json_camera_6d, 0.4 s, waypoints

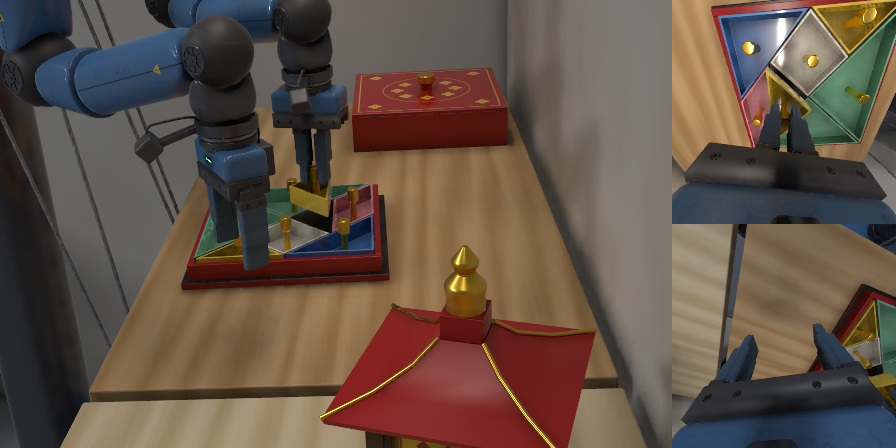R -109 22 1080, 7 91 40, -47 -33 82, 78. L -29 -72 1324, 7 91 40, -96 -5 28, 15. Base. Camera 573, -7 -91 -40
{"right": {"position": [-0.109, 0.022, 1.080], "rotation": [-0.880, 0.244, -0.408, -0.471, -0.328, 0.819], "gripper": 0.078}, "left": {"position": [-0.029, -0.072, 1.324], "rotation": [-0.276, 0.407, -0.871, -0.959, -0.053, 0.278], "gripper": 0.015}, "base": [0.000, 0.000, 0.000]}

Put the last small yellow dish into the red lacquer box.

{"right": {"position": [-0.109, 0.022, 1.081], "rotation": [-0.879, 0.246, -0.408, -0.472, -0.328, 0.819], "gripper": 0.078}, "left": {"position": [-0.030, -0.065, 1.326], "rotation": [-0.257, 0.406, -0.877, -0.964, -0.048, 0.260], "gripper": 0.000}, "base": [0.000, 0.000, 0.000]}
